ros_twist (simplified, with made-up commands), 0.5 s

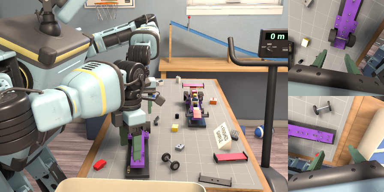R 430 -236 116, 0 0 -100, 62 -79 0, 76. L 387 69 100, 0 0 -100, -96 -27 0, 57. Base. Camera 632 -934 528, -21 92 -34, 98 22 -1

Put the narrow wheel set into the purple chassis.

right_twist: {linear: {x: 0.167, y: 0.160, z: -0.079}, angular: {x: 0.00, y: 0.00, z: 0.02}}
right_gripper: {position: 0.076}
left_twist: {linear: {x: -0.015, y: 0.266, z: 0.019}, angular: {x: 0.00, y: 0.00, z: 0.26}}
left_gripper: {position: 0.048}
cmd_vel: {linear: {x: 0.000, y: 0.000}, angular: {z: 0.000}}
